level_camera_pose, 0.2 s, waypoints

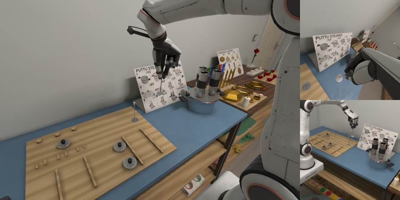R 63 262 703, 0 100 -1, 56 1 83, 0, tips 22 58 176, 34 74 178, 9 73 178, -14 59 86, -31 57 78. Base. Camera 571, 1 50 86, 100 -2 0
R516565426500600499556501583000t500500500i500500500m500500500r500500500l500500500 B500500500

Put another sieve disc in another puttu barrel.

R526560431500600500556500583000t500503499i500499500m500498499r499499500
